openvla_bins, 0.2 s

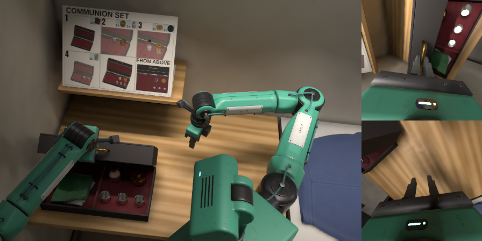R 52 80 1499, -12 63 76, 50 -63 60, 30. L -291 97 1341, 0 23 97, -11 97 -23, 10. Base. Camera 1355, 6 -66 -75

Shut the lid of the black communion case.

128 128 128 128 128 128 69 124 163 122 136 129 127 1 128 128 128
